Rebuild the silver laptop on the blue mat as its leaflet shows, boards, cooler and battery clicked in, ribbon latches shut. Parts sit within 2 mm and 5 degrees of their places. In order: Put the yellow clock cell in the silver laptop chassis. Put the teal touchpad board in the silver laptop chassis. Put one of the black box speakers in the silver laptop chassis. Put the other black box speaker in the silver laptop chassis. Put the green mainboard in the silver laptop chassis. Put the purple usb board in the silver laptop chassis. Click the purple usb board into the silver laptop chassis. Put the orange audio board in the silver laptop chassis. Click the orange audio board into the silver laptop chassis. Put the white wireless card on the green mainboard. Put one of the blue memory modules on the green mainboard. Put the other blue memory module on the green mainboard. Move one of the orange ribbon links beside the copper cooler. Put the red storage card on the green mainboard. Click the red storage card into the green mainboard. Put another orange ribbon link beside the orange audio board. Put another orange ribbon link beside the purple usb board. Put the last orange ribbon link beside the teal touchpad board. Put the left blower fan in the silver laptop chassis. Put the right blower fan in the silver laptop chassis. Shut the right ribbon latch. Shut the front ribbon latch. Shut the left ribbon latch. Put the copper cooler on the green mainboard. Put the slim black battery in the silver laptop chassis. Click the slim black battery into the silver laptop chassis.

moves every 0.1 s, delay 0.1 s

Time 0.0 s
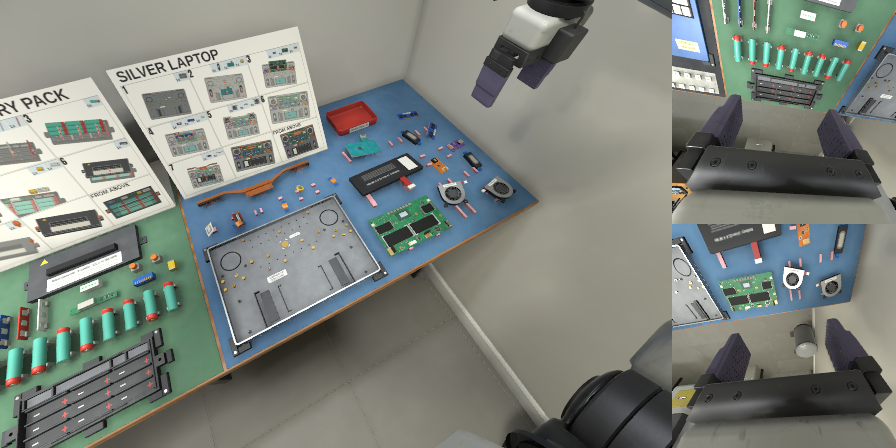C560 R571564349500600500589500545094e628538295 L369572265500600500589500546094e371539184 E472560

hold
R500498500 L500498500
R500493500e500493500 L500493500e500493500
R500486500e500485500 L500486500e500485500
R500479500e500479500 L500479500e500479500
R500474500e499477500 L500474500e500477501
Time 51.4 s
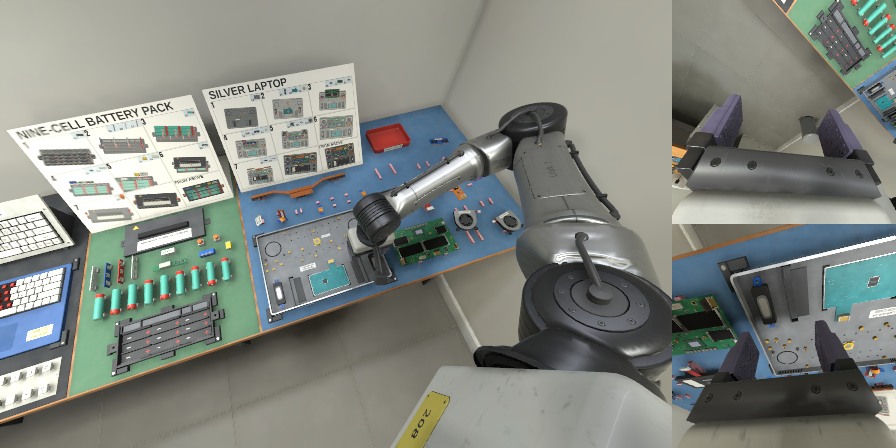C562 R523655313500600500404500472070e596586341 L366571219500600500568500573094e395539144 E452562

R559505526
R556505524
R551505522
R542505519
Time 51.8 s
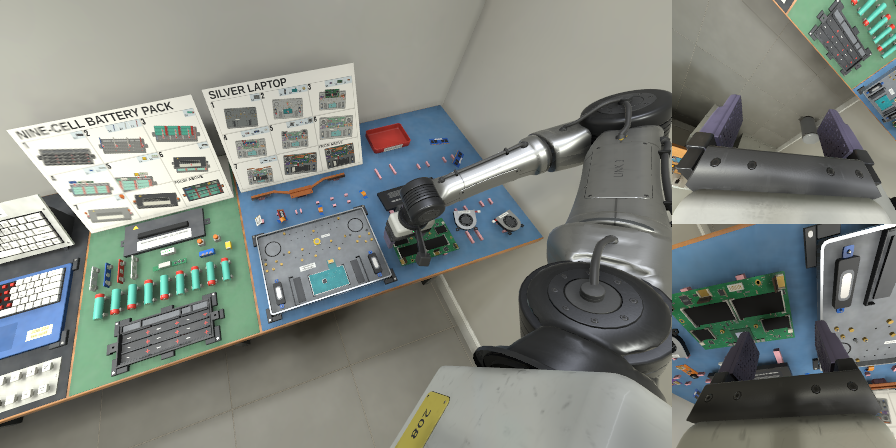C562 R547657323500600500404500472070e619572329 L366571219500600500568500573094e395539144 E452562

R533506515
R521509509
R512510505
R504507502
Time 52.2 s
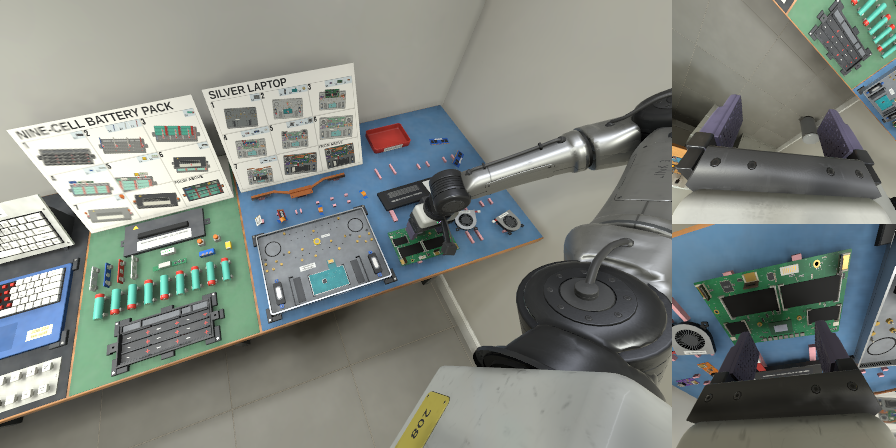C562 R562660329500600500404500473070e627565322 L366571219500600500568500573094e395539144 E452562

R501503501
hold
hold
hold
hold
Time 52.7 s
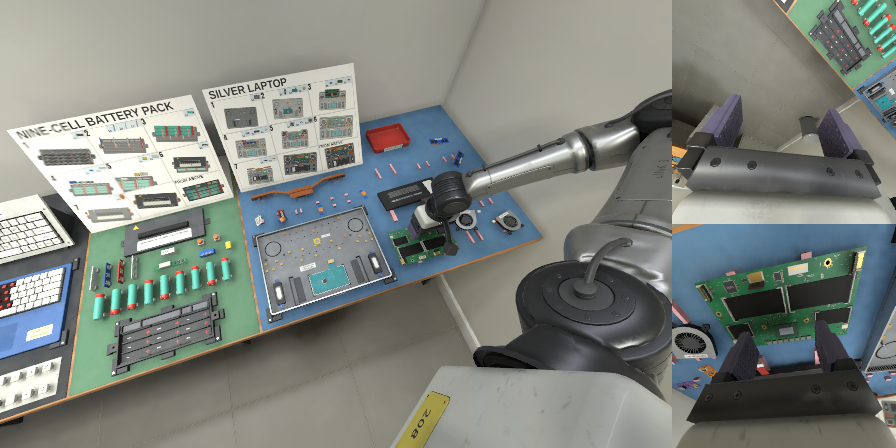C562 R563662329500600500404500472070e627565322 L366571219500600500568500573094e395539144 E452562

hold
R499506500
R499512501
R499515501
R500513500
R500511500
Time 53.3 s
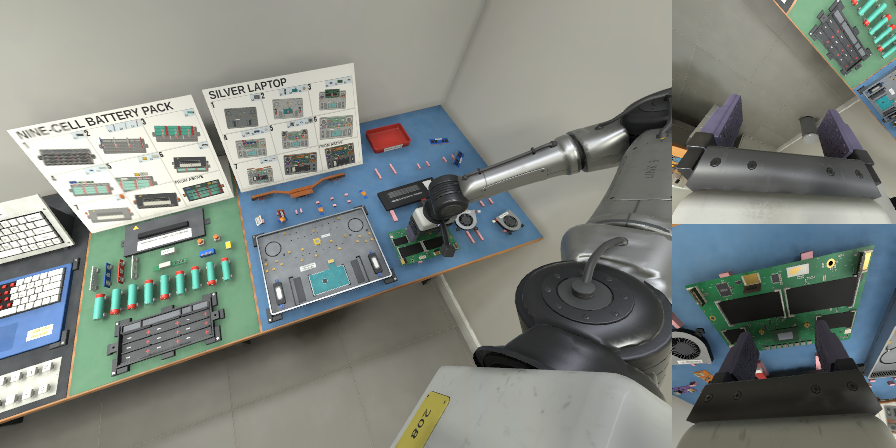C562 R563666330500600500404500472070e625567324 L366571219500600500568500573094e395539144 E452562

R500508500
R500506500
R500504500
hold
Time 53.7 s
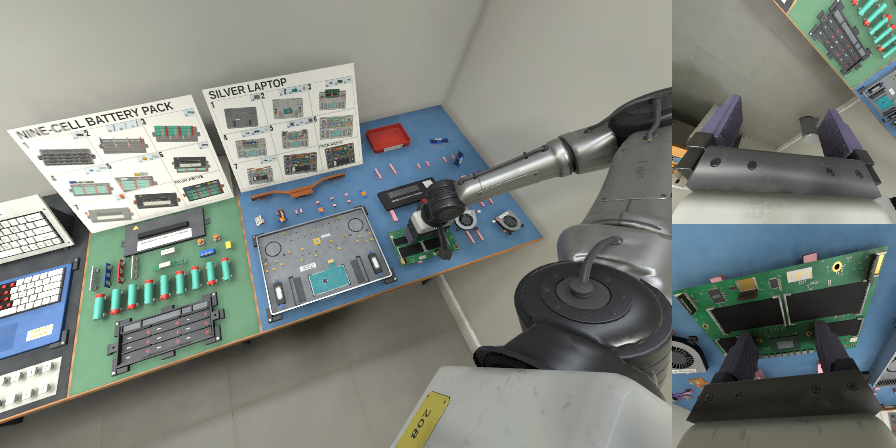C562 R563669330500600500404500472070e624569325 L366571219500600500568500573094e395539144 E452562

R500501500
R500501500500500500486
hold
hold
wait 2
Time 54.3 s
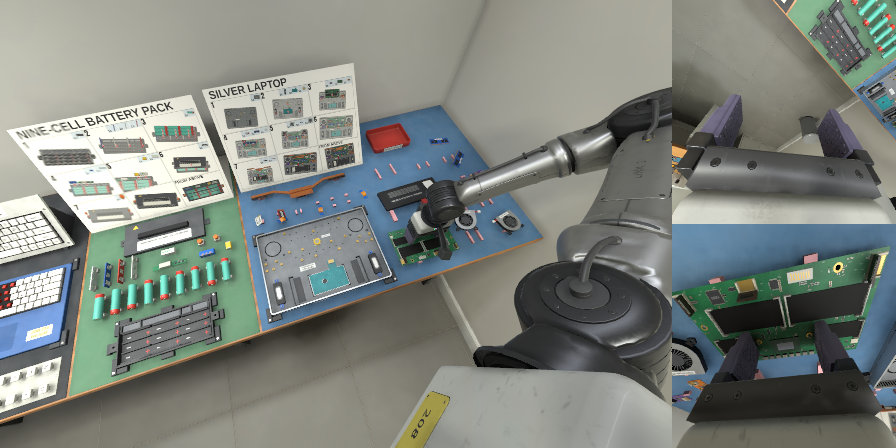C562 R563670329500600500404500472070e624569325 L366571219500600500568500573094e395539144 E452562

hold
hold
hold
R500490500
R498479500
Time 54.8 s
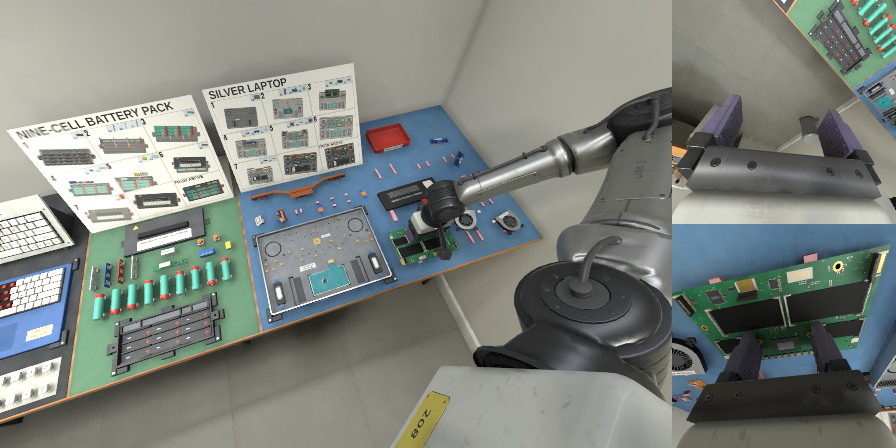C562 R563670330500600500404500472062e624569325 L366571219500600500568500573094e395539144 E452562

R487471500
R473471500
R454478501
R441488501
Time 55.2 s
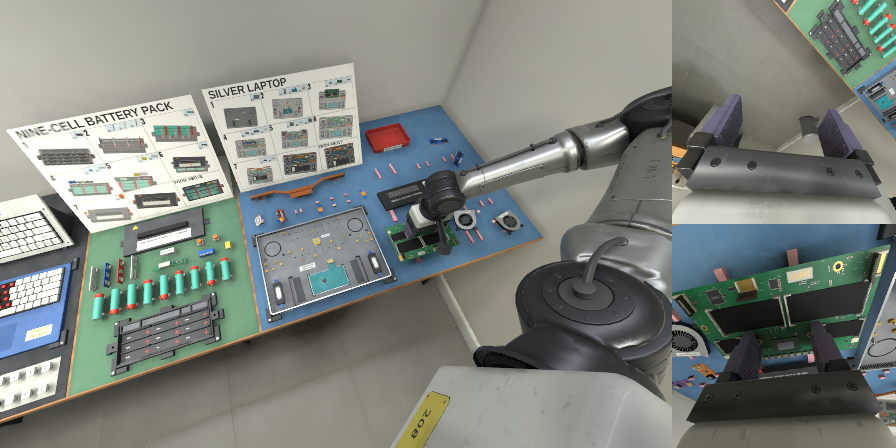C562 R558660330500600500404500473062e625567324 L366571219500600500568500573094e395539144 E452562

R434494500e454530532
R434496500
R435497501500499501500
R436500501
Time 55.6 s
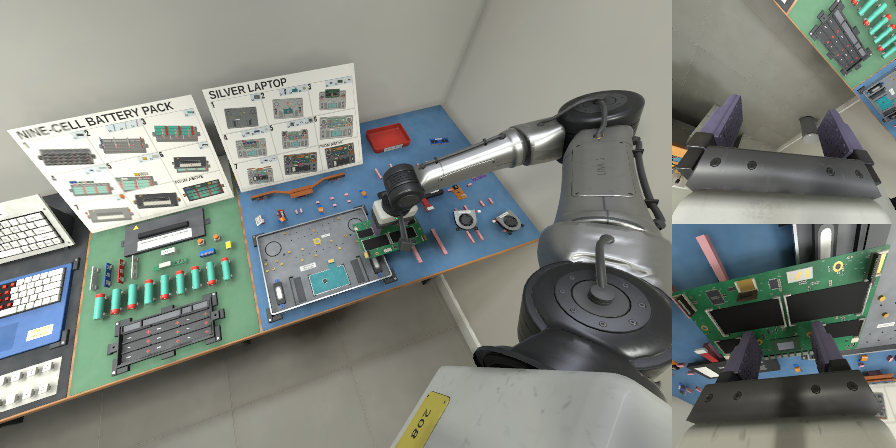C562 R532656330500600500404500472062e608578336 L366571219500600500568500573094e395539144 E452562

R435501500
R436503500
R440504500
R446505501
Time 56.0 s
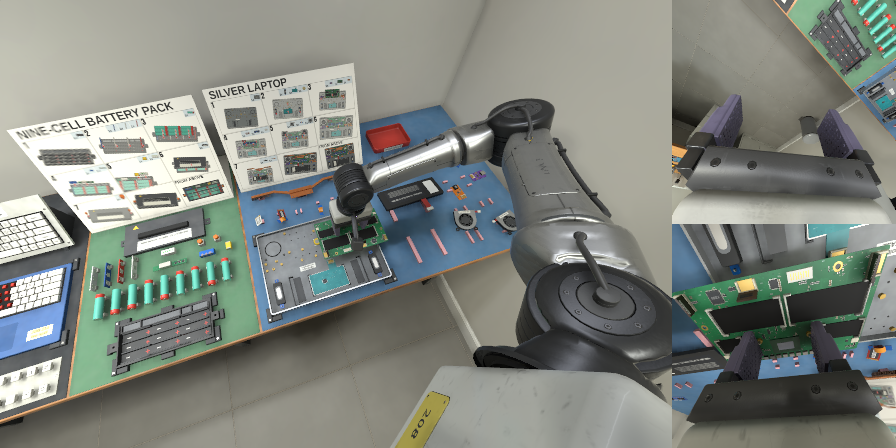C562 R506657331500600500404500472062e584588344 L366571219500600500568500573094e395539144 E452562

R457507501e457510502
R467510500500499501500e467507500
R481512500
R492512500
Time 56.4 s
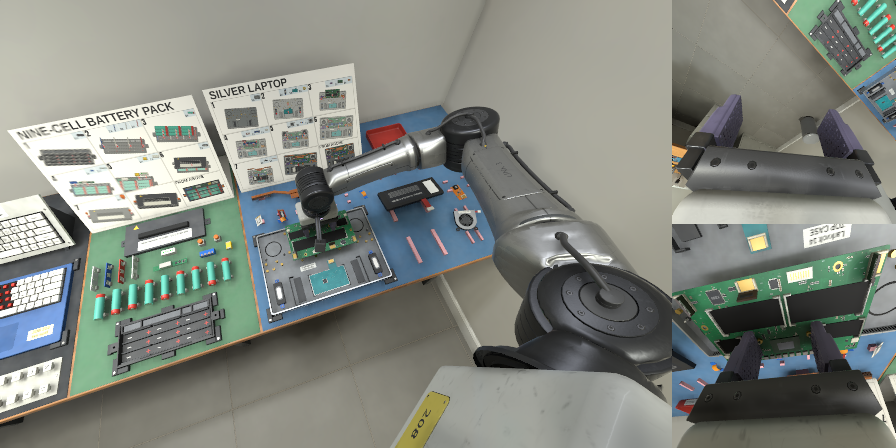C562 R487660331499600500404499471062e565593346 L366572219500600500568500573094e395539144 E452562

R499508500
hold
R500500500
hold
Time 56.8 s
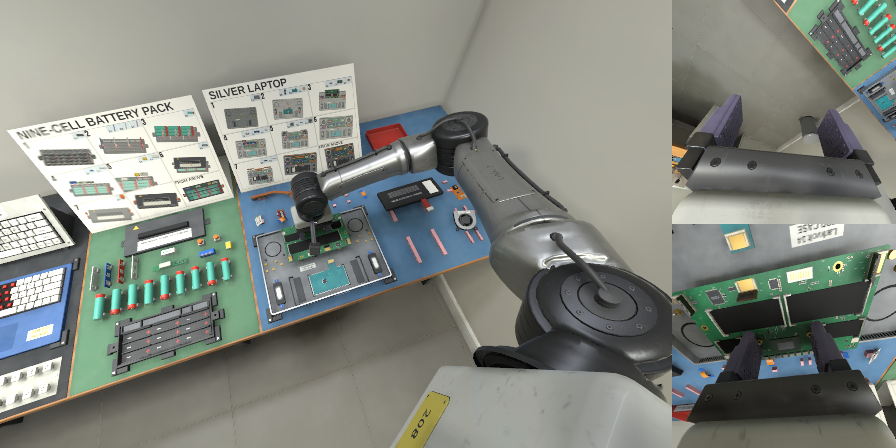C562 R485663331499600500404499471062e563595345 L366572219500600500568500573094e395539144 E452562

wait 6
R500501500500500499500
R500502501
R500505500
R500507500
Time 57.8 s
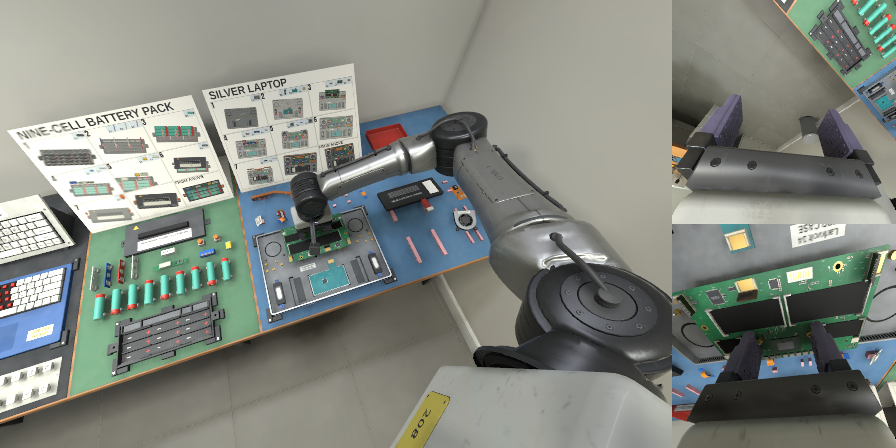C562 R485664331500600500404500471062e562595345 L366572219500600500568500573094e395539144 E452562

R500507500
R500505500
R500504500
R500504500
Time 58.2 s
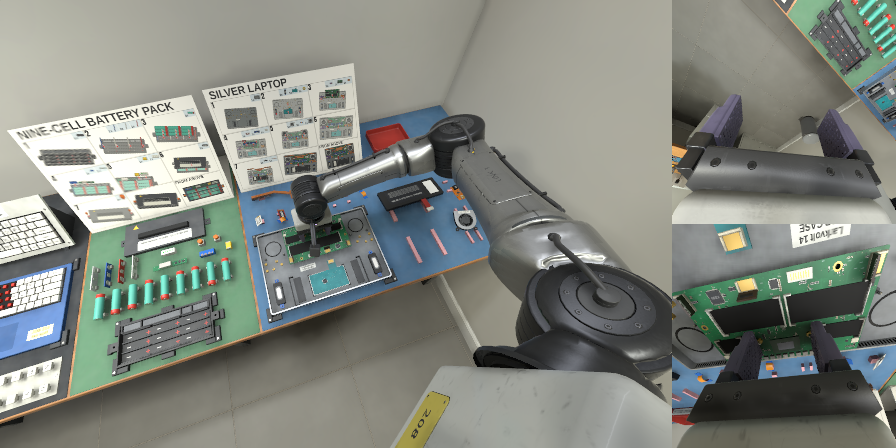C562 R485666331500600500404500471062e562597345 L366572219500600500568500573094e395539144 E452562

R500504500
R500503500
hold
hold
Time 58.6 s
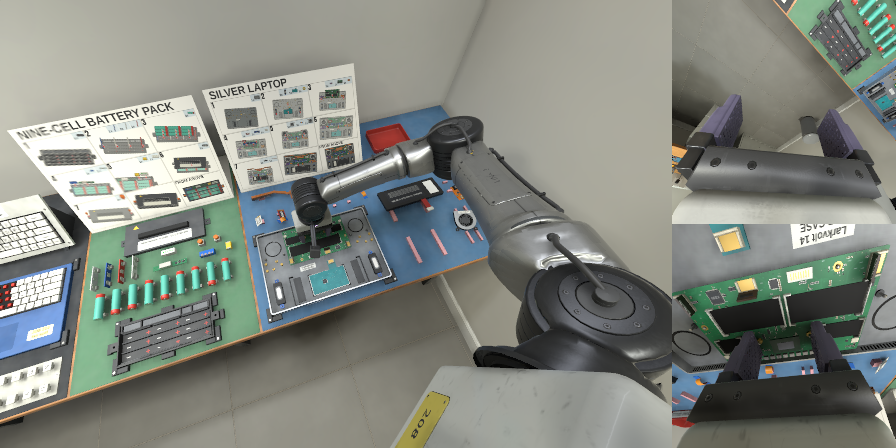C562 R485668331500600500404500471062e562597345 L366572219500600500568500573094e395539144 E452562

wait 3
R500503501
R500506501
R500508500
R500511500
R500512500
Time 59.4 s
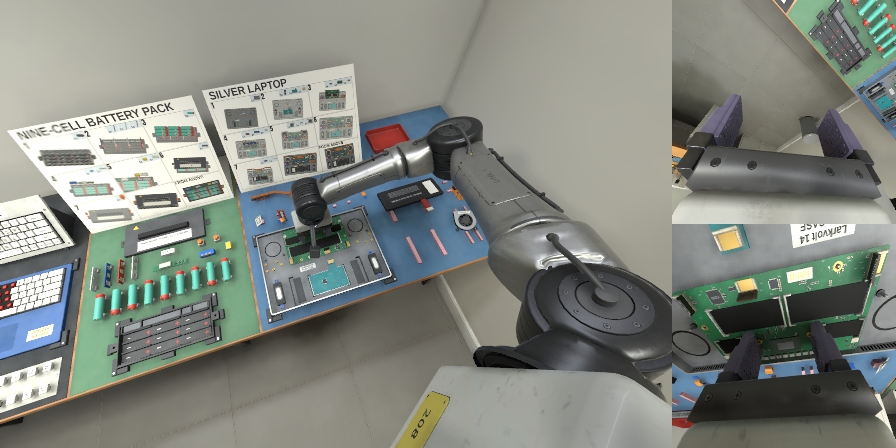C562 R485668331500600500404500471062e561598344 L366572219500600500568500573094e395539144 E452562

R500512500
hold
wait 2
R500505500
R500500500
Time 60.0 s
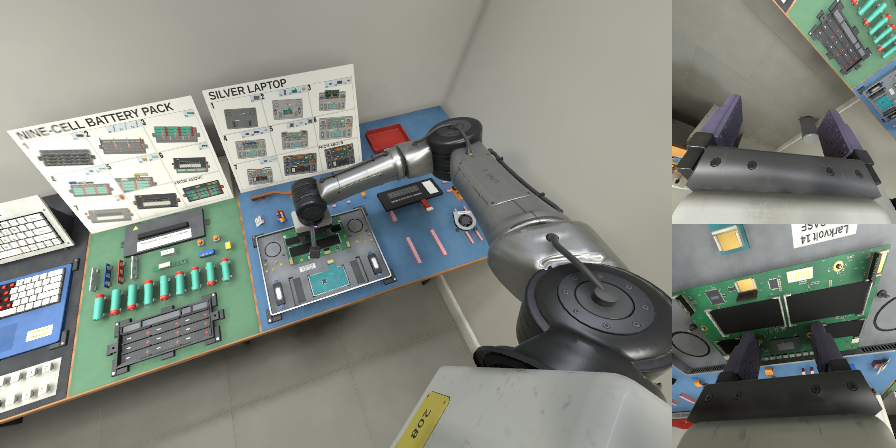C562 R485669331500600500404500471062e561598344 L366572219500600500568500573094e395539143 E452562

R500499500
R500499500500500500510
R500499500500500500504
hold
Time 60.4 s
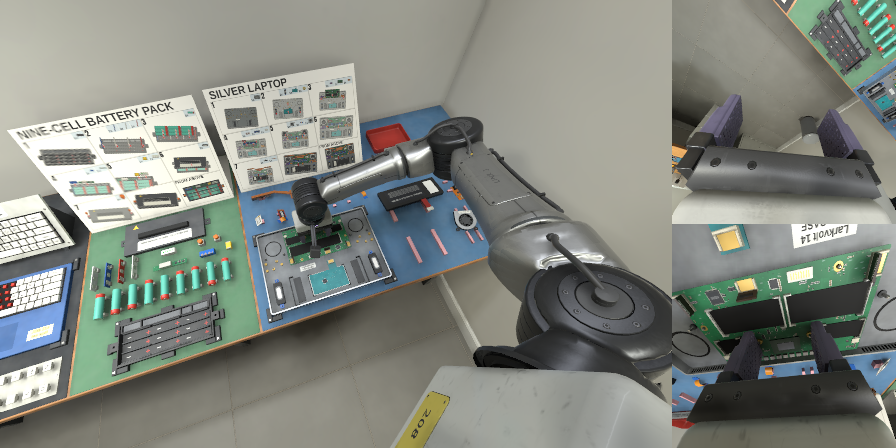C562 R485668331500600500404500471062e562598345 L366572219500600500568500573094e395539144 E452562

hold
hold
hold
hold
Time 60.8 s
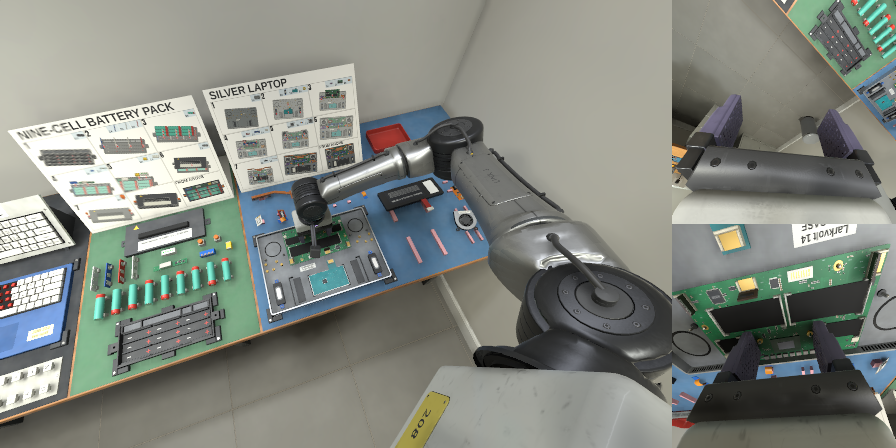C562 R485668331500600500404500471066e562598345 L366572219500600500568500573094e395539144 E452562

hold
hold
hold
hold
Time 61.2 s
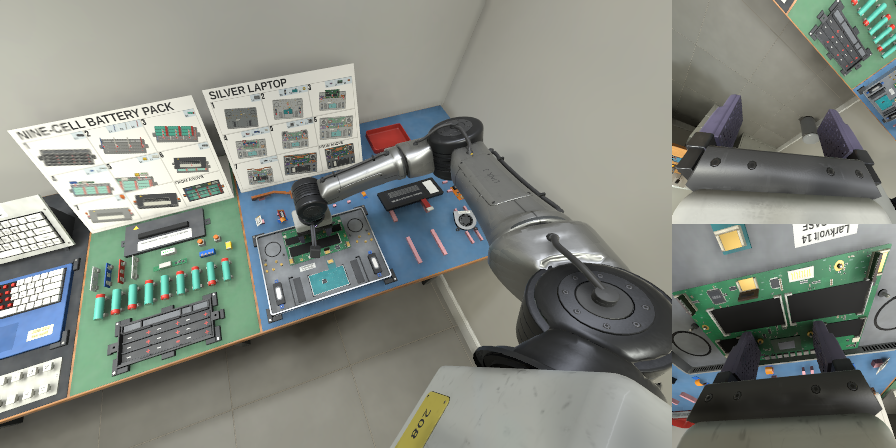C562 R485668331500600500404500471066e562598345 L366572219500600500568500573094e395539144 E452562

R500488500
R502477501500503500500
R513474506500514500500
R527480512500526500460
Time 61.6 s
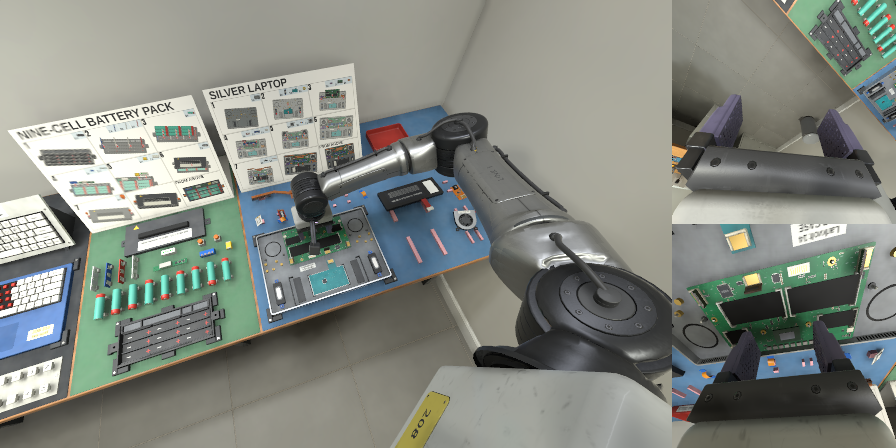C562 R485662332500600500403500474066e563596345 L366572219500600500568500573094e395539144 E452562

R539488516500535499460
R542494517500539499460
R543497518500542500500
R543497518500542500460e543485494
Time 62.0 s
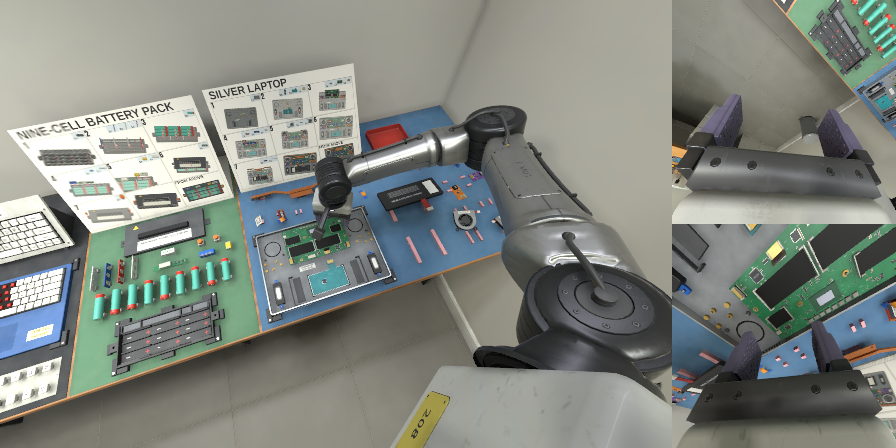C562 R501658338500600500403500524059e577591345 L366572219500600500568500573094e395539144 E452562

R544497518500542500500
R544497519500542500500
R545498519500542500500
R544498518500542500500
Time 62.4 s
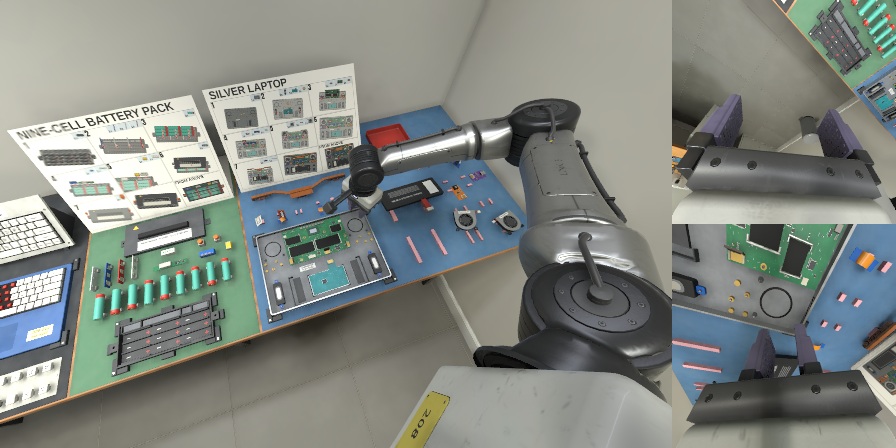C562 R519656345500600500434500575024e595585341 L366572219500600500568500573094e395539144 E452562

R544498518500542500500
R543498518500542500500
R543498519500542500500
R544499519499543500500
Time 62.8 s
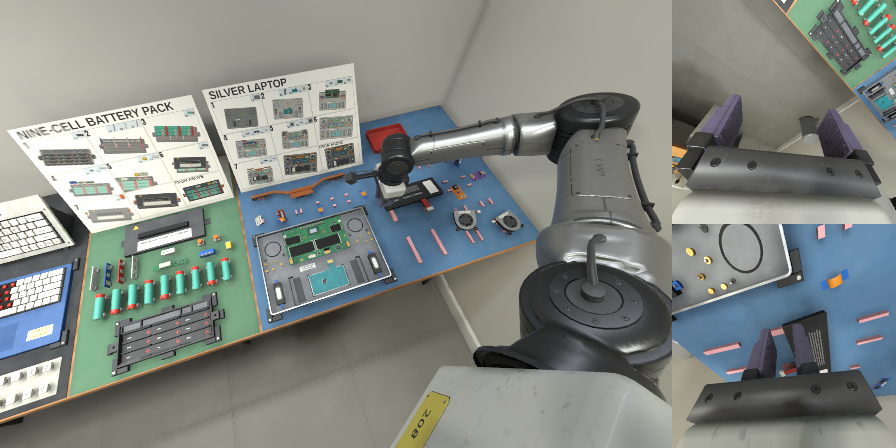C562 R537655352500600501488499599023e609578335 L366572219500600500568500573094e395539144 E452562

R544500519500542500500
R544500518500542499500
R543500518500542499500
R544500518500542500500
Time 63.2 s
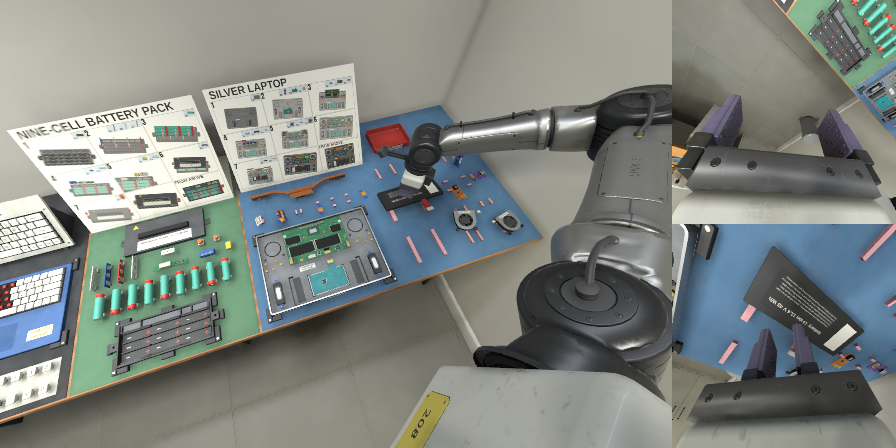C562 R555655360500600500547500588023e619571329 L366572219500600500568500573094e395539144 E452562

R544501519500542500500
R544501518500542500500
R544502518500542500500e513492489
R544502518500542500500
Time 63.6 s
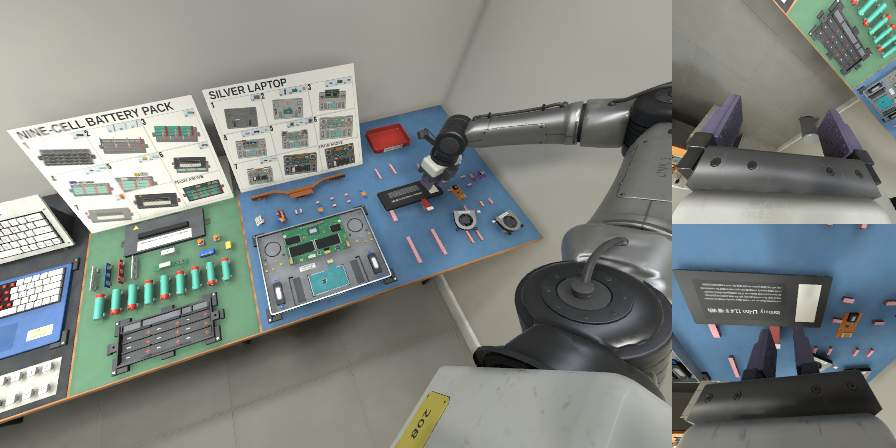C562 R574656367500600500589500546023e625565324 L366572219500600500568500573094e395539144 E452562

R543502519500542500500
R544502519500542500500
R543503518500541500500
R544503518500542500500
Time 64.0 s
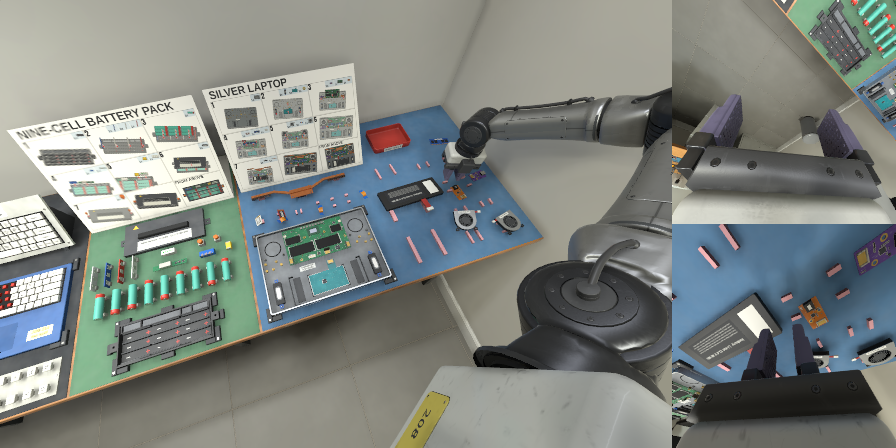C562 R592656374500600500599500487023e629562320 L366571219500600500568500573094e395539144 E452562

R544503518500542499500
R543503518501541499500
R541503517501539500500
R538504516500536500500
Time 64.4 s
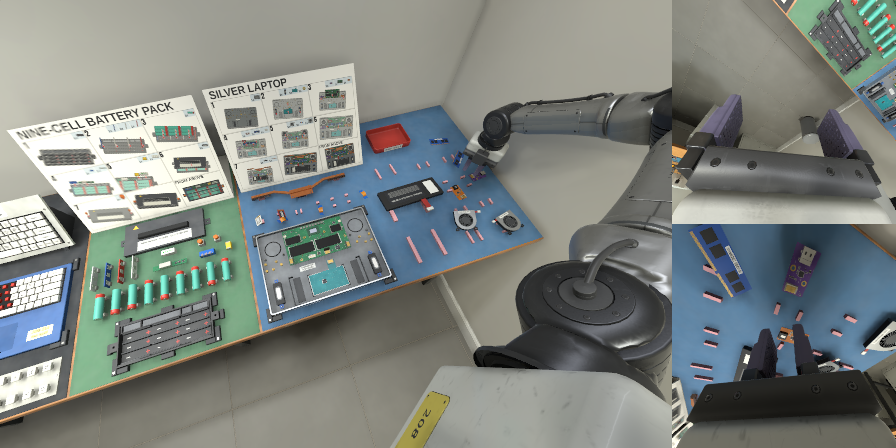C562 R610658382500600500575500434023e629562320 L366572219500600500568500573094e395539144 E452562

R532506514500530500500
R525508511500524500500
R515511506500515500500
R507514502500507499500
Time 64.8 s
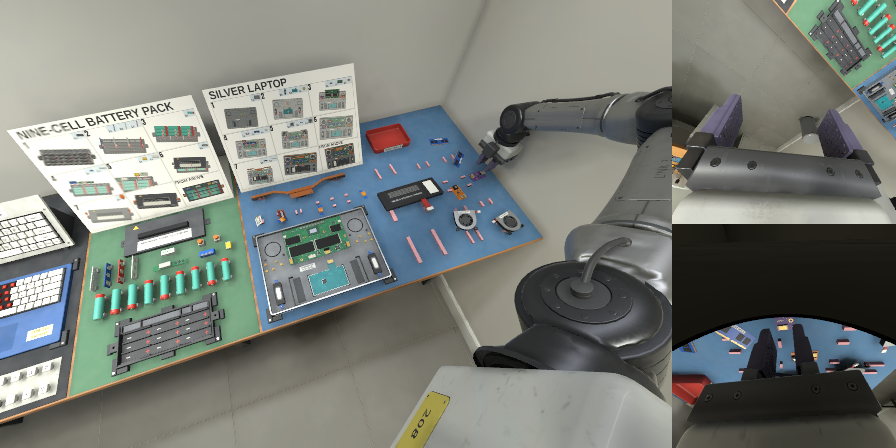C562 R622660387500600499542500409023e627564322 L366572219500600500568500573094e395539144 E452562

R501510501
hold
R500500500
hold
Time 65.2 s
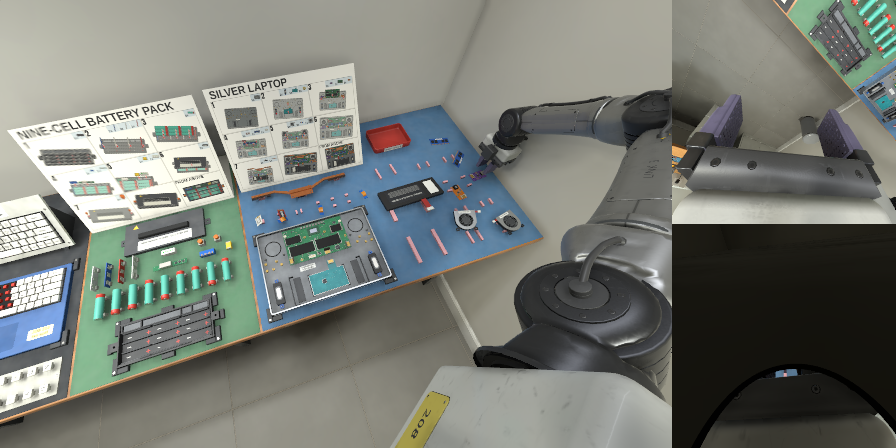C562 R623664387501600499539499408023e626566323 L366571219500600500568500573094e395539144 E452562

hold
hold
hold
R500506501
R500512501
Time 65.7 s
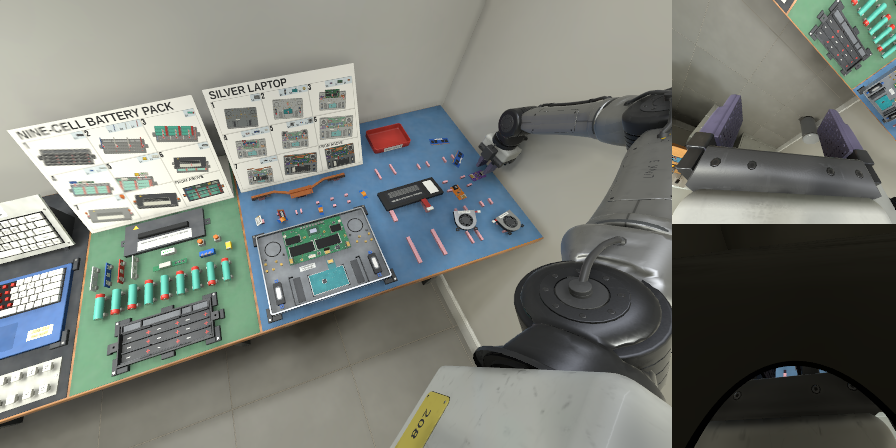C562 R623664387501600500539499408023e626566323 L366572219500600500568500573094e395539144 E452562

R500515500
R500513500501500500500
R500511500
R500509500
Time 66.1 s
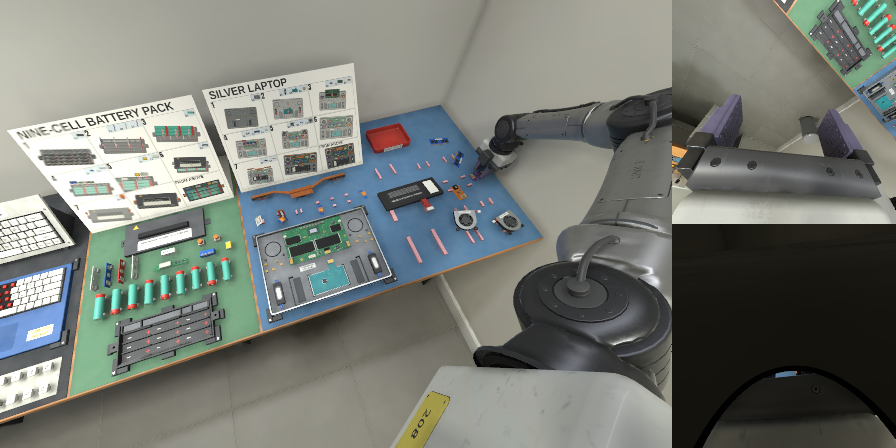C562 R623669387501600500539500408023e624569325 L366571219500600500568500573094e395539144 E452562

R500506500
R500503500
hold
hold
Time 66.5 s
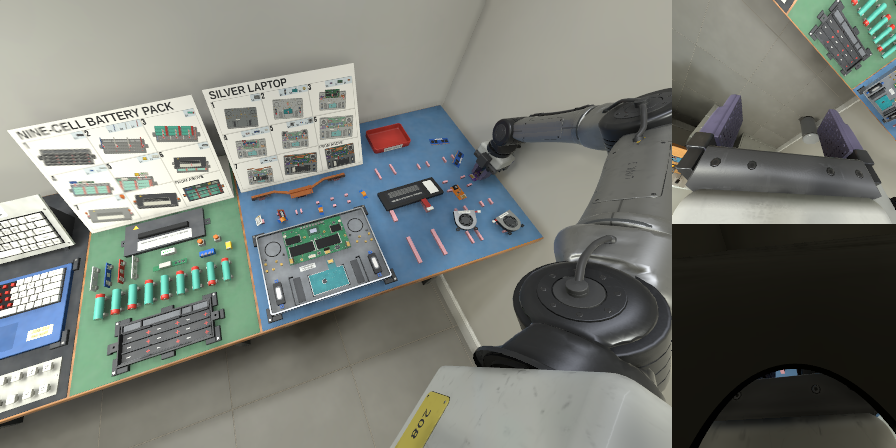C562 R623672387501600500539500408023e623571326 L366572219500600500568500573094e395539144 E452562

R500500500500500500485
hold
hold
hold
hold
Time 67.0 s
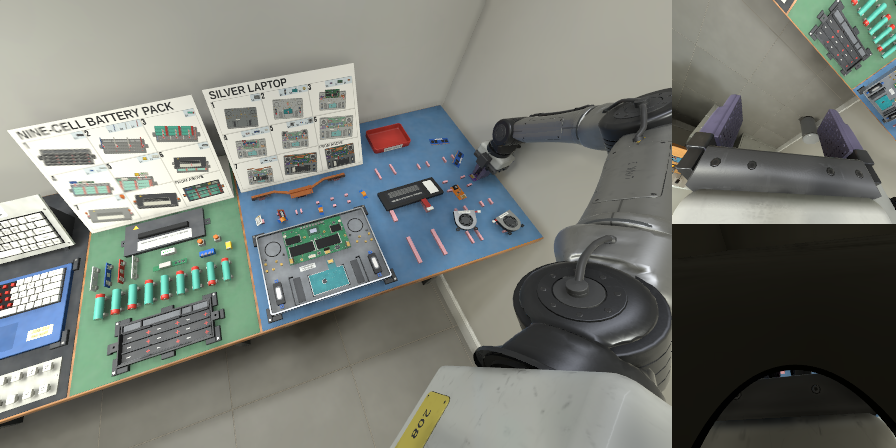C562 R623672387501600500539500408013e623571326 L366572219500600500568500573094e395539144 E452562

hold
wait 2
R500488500
R498476499500499500500
R488467494500493500500
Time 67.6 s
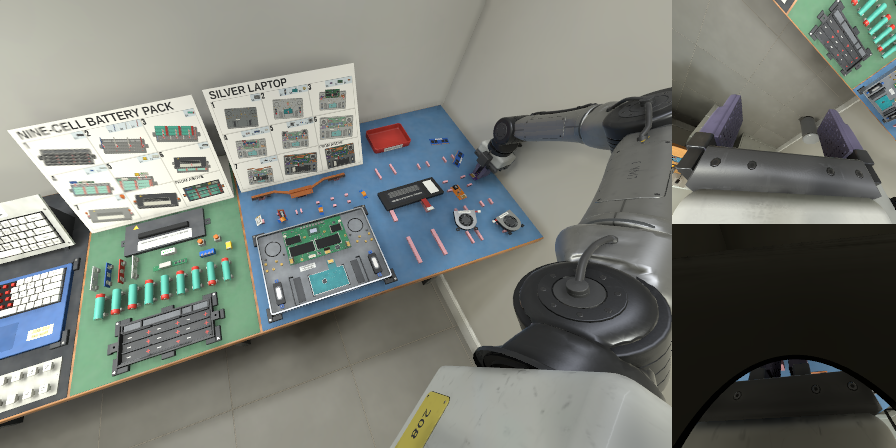C562 R623669387501600501539500408012e624570326 L366571219500600500568500573094e395539144 E452562

R473468487499486501500e516481485
R455478478499477500500e513485486
R443490472500471500500e508491491
R437496469500467500500
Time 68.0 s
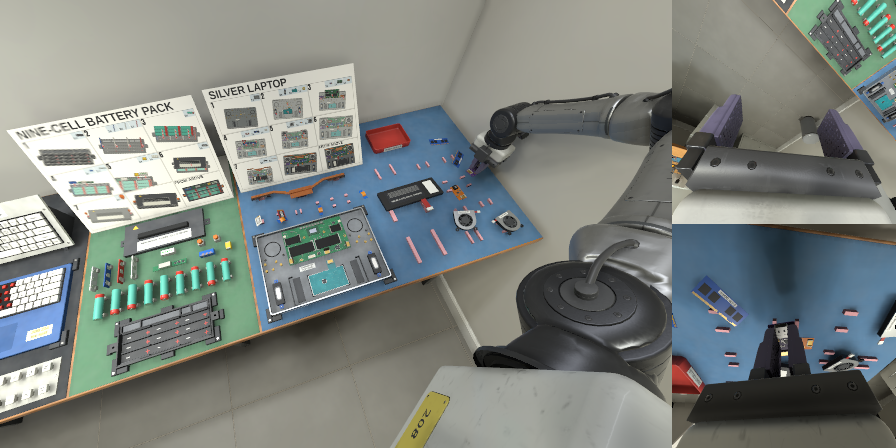C562 R610658381501600500560500420012e629562320 L366572219500600500568500573094e395539144 E452562

R436497469500467501500
R436497469499467500500
R437497469499467500500
R437497469499467500500
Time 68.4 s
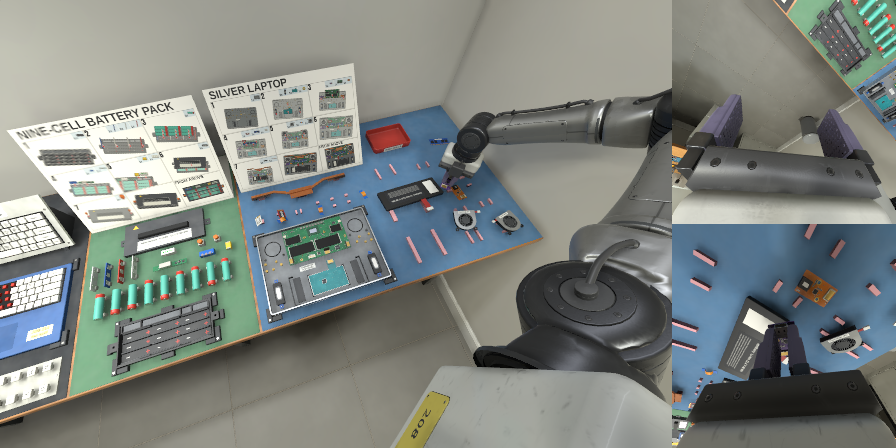C562 R584656369501600501590500456012e629561320 L366572219500600500568500573094e395539144 E452562

R437498469500467501500
R436498469500467501500
R437499469500467500500
R437499469500467500500
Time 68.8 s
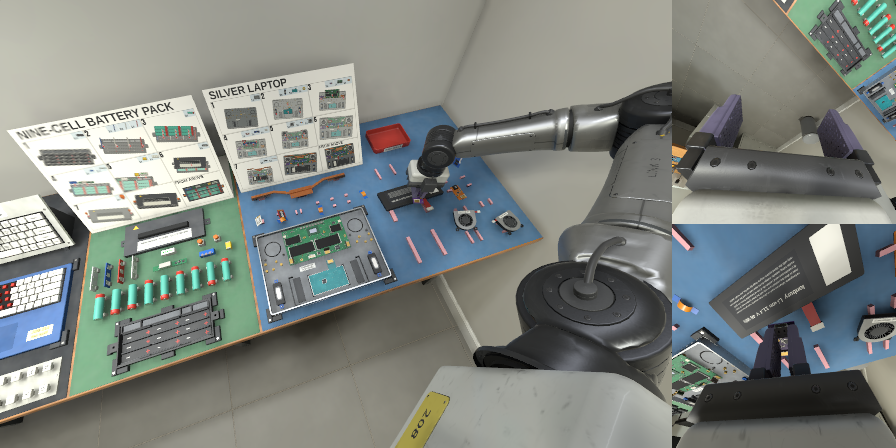C562 R557655356500600501600500502012e623567326 L366572219500600500568500573094e395539144 E452562

R437500469500467500500
R437500469499467500500
R437500469499467500500e454527523
R437501469500467500500
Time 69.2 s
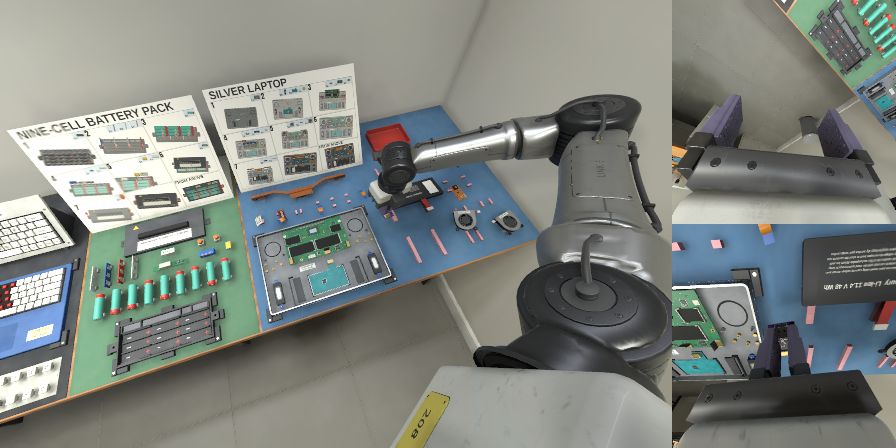C562 R531655344500600500588500548012e610579335 L366572219500600500568500573094e395539144 E452562

R437501470500468500500
R437503469500468500500
R437503469500467501500
R437503469500467501500e434519507
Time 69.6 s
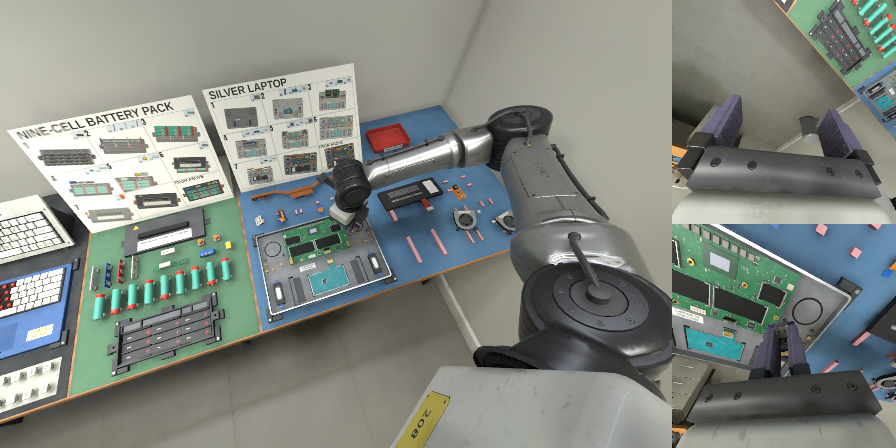C562 R505656331500600500557500582012e587590343 L366572219500600500568500573094e395539144 E452562

R438503469500467500500e431515503
R438503470500467500500e430513498
R438504469500468500500e431511493
R440503470500469500500
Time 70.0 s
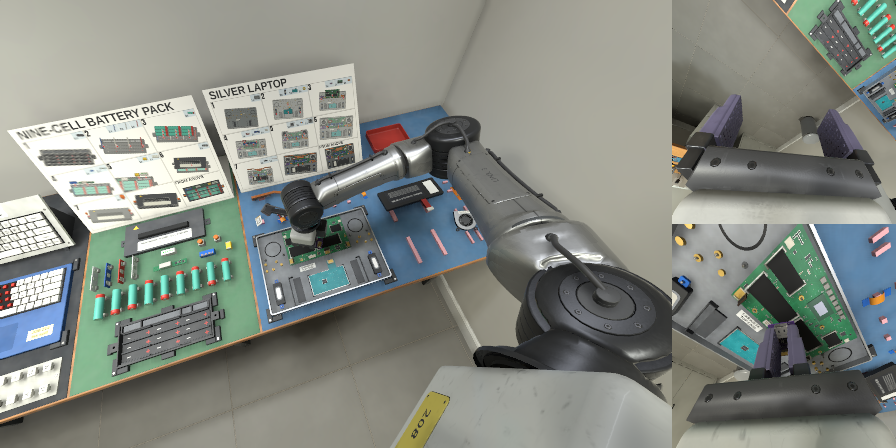C562 R479657319500600500512500599012e559597345 L366572219500600500568500573094e395539144 E452562

R446504473500472501500
R457508478500477501500
R468512484500483501500
R482515492500491500500
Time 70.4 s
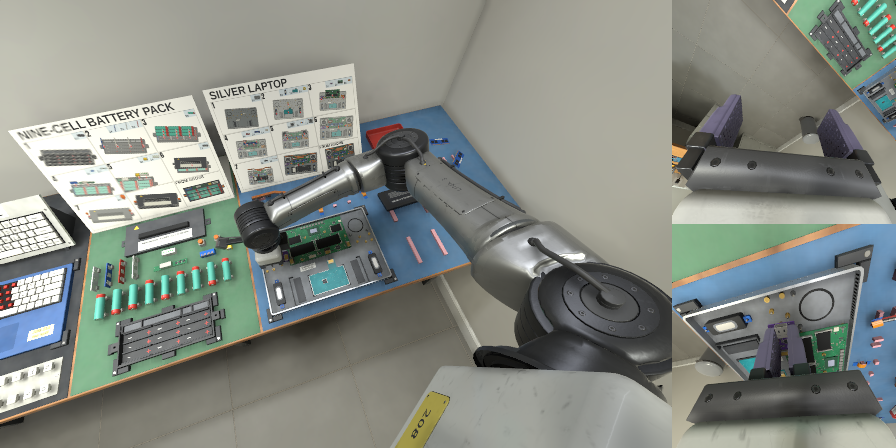C562 R458660309500600500475500597012e535600340 L366572219500600500568500573094e395539144 E452562

R494515497500497500500
R500510500
hold
hold
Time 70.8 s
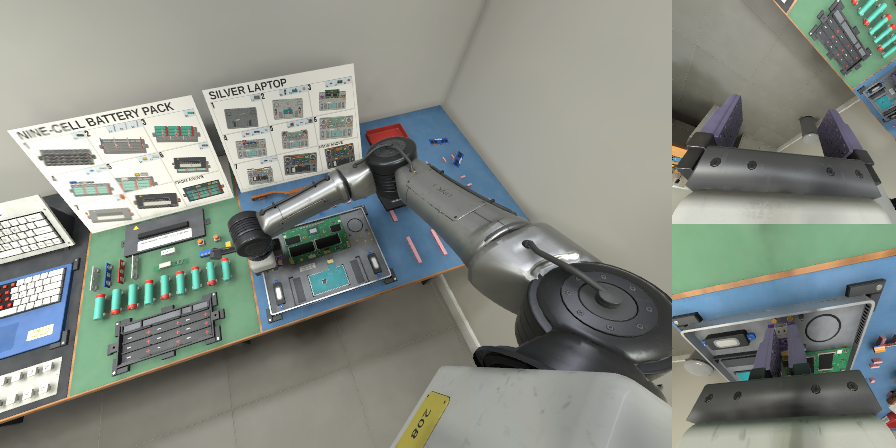C562 R455665308500600500470500595012e530603337 L366572219500600500568500573094e395539144 E452562

hold
hold
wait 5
R500501500500499499500
R500502500
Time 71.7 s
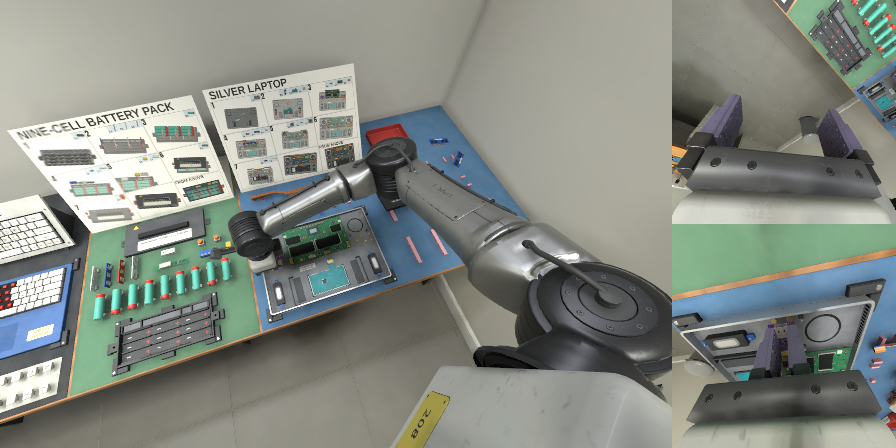C562 R455665308500600500470500595012e530603337 L366572219500600500568500573094e395539144 E452562

R500502500501500499500
R500502500
R500503499
R500504499
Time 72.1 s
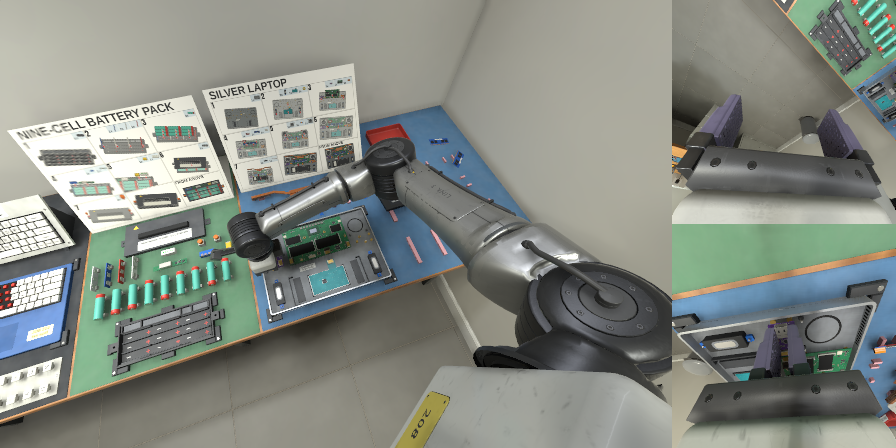C562 R455666308501600501470500595012e529603337 L366572219500600500568500573094e395539144 E452562

R500505500
R500504500
R500504500
R500503500
